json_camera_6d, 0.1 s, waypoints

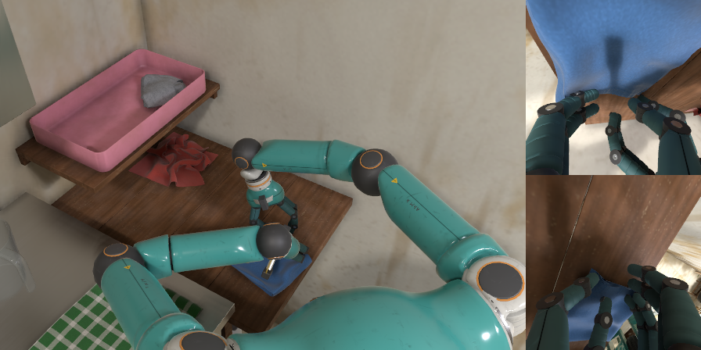R 40 131 1316, 32 77 56, 95 -23 -23, 40, tips 0 -29 146, 12 28 147, -12 28 146. L 52 169 1277, 13 16 98, -89 -42 19, 40, tips 0 29 146, 12 -28 147, -12 -28 147. Base. Camera 1848, 2 -73 -68
{"right": {"position": [0.040, 0.131, 1.316], "rotation": [0.049, -0.600, 0.799, 0.946, -0.228, -0.229], "gripper": 0.040, "thumb": [0.000, -0.029, 0.146], "index": [0.012, 0.028, 0.147], "middle": [-0.012, 0.028, 0.146]}, "left": {"position": [0.052, 0.169, 1.277], "rotation": [-0.442, 0.893, -0.089, -0.887, -0.421, 0.188], "gripper": 0.040, "thumb": [0.000, 0.029, 0.146], "index": [0.012, -0.028, 0.147], "middle": [-0.012, -0.028, 0.147]}, "base": [0.000, 0.000, 0.000]}

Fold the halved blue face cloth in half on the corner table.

{"right": {"position": [0.038, 0.138, 1.320], "rotation": [0.050, -0.599, 0.799, 0.946, -0.228, -0.230], "gripper": 0.040, "thumb": [0.000, -0.029, 0.146], "index": [0.012, 0.027, 0.146], "middle": [-0.012, 0.028, 0.146]}, "left": {"position": [0.052, 0.172, 1.280], "rotation": [-0.442, 0.893, -0.089, -0.887, -0.421, 0.188], "gripper": 0.041, "thumb": [0.000, 0.030, 0.146], "index": [0.012, -0.029, 0.147], "middle": [-0.012, -0.028, 0.147]}, "base": [0.000, 0.001, -0.001]}
